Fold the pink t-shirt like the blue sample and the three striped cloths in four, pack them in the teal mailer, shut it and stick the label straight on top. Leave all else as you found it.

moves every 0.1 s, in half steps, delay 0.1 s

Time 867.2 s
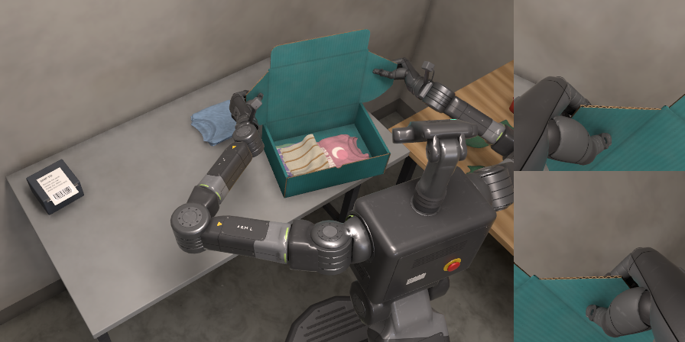C553 R601828595411531532534499594000t515538624i521550625m504551625r488550621l473551610e702841522 L509828564552531580584501445000t514461624i517449624m504448624r488448622l471447610e471817442

R494500493498518499500 L508502497500482500500
R494500493499520502500 L508502497501480498500
R493500495499520502500 L510502497499478497500
R493500495499520502500 L510502497499478497500
R493500497499520502500 L510502497499478497500
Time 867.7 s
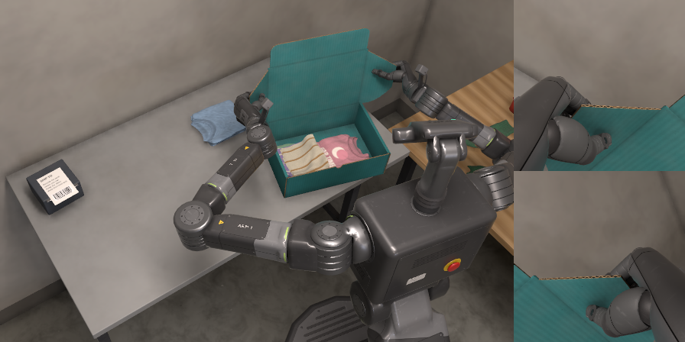C553 R601828594417531545548499588000t515538624i521550625m504551625r488550621l473551610e695847524 L511827563538531587591501459000t514461624i517449625m504448624r488448622l471447609e472820446

R493500497499520502500 L509502499501478498500
R493500497499520502500 L511502500501478498500
R493500497499520502500 L511502500501478498500e516524535
R492500499499520502500 L511502500499478497500e520528536
R492502499499520502500 L511502500499480497500e522530535
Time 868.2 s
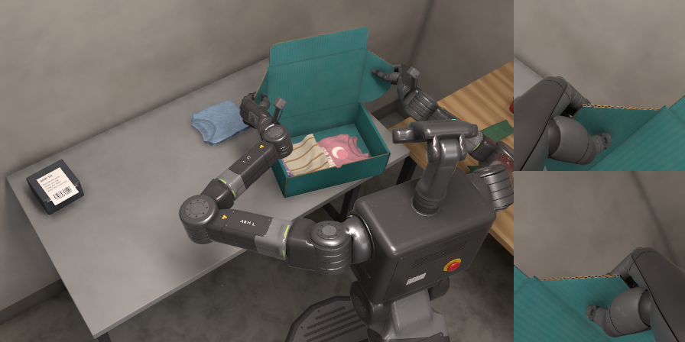C553 R600828594425531558561499580000t515538624i521550625m504551625r488550621l473551610e687852526 L512827563523531592597501476000t514461624i517449625m504448624r488448622l471448609e476824454

R492500499499518502500 L511502500499482497500e521528532
R494502500499516502500 L508502501501484498500e520526530
R494502500499512502500 L508502501501486498500e518524525
R495502502499508502500 L506502502501490498500e517524518
hold
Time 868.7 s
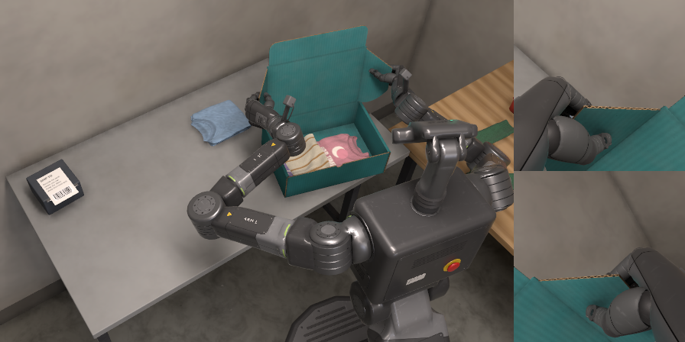C553 R599828594430531565568499574000t515538624i521550625m504551625r488550621l473551610e680854527 L513827564513531594599501486000t514461624i517448625m504448624r488448622l471448609e480829459

Li503516493r500504498
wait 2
R495500496t501515494i499490496m500499499r500498499l500498499 L503504497t502485495i503510496m500502499r501502499l500501500
R493500491t500501500i500499500m500499500r500499500l500499500 L505506493t500499500i500501500m500501500r501500500l500501500
R492500488t500499500i500501500m500501500r500501500l500501500 L507506492t500501500i499499500m500499500r500499500l500499500
R491500490498498499500t500498500i499501500m500502500r500502500l500502500 L510504496498502499500t500501500i498499500m500498500r500498500l499498500
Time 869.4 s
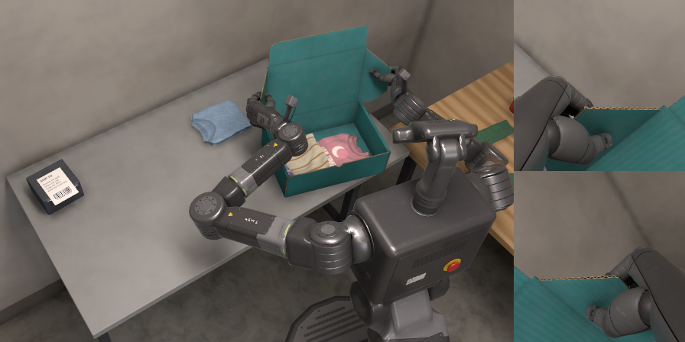C553 R599828593431531565568499573000t515537624i522551626m504551625r487551622l473551610e679855527 L514828563513530594599501487000t515462625i518448625m504447625r488448622l472448610e481831459

R491498490t500498500i499501500m500502500r500502500l501501499 L512502498498504499500t500502499i499498499m500498499r500498500l499498500
R491496490500496500500t500497500i500502500m500502500r500502500l501502500 L512496498498504499500t500502500i499498500m500497500r500498500l500498500
R493496486500496500500t500493500i500511500m500508500r500506500l500512500e504494502 L513494495498504499500t500508500i500492500m500492501r500489500l501491499
R493496484498494499500t500489500i500515499m500514500r500519500l500518499 L514494493500506500500t500512500i501486500m500487501r499480500l502482499
R495496485498494499500t500485500i500518499m500517500r501520499l500519498 L513496495500506500500t500516500i502484500m500488500r501478498l504477498
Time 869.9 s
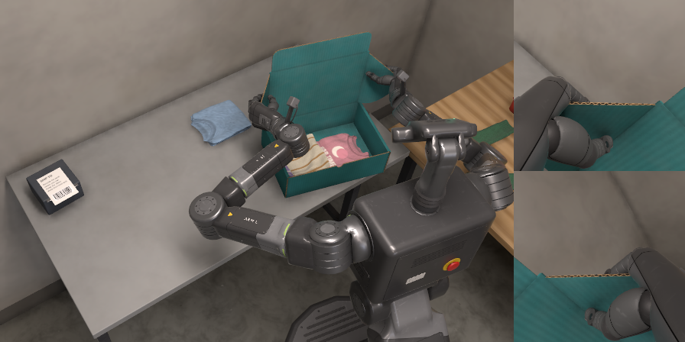C553 R597828591429532562566500575017t515529624i521561626m504561625r487561622l473565610e679854528 L517828562516532593599500483017t515470624i516438625m504438625r487435622l471435609e481830459

R495498487498494499500t500483500i500518500m500517500r501515499l500517499 L511498494498506499500t500517500i503482500m500487500r501483499l506479498
R496498490498494499500t500482500i500518500m500518500r500516500l499515500 L511498494497506501500t500518500i503479500m500481500r501486500l503480498
R496498490499494497500t500485500i500519499m500516500r500515500l499515500 L511496494497508501500t500514500i503479499m500482500r500490501l499489500
R495498487499492497500t500492500i500516499r500511500l500509500 L513498495497508501500i503484499m500488500l498496501
R493496484499492497500i499511499l500504499 L513496495498508499500i503490499l498501501
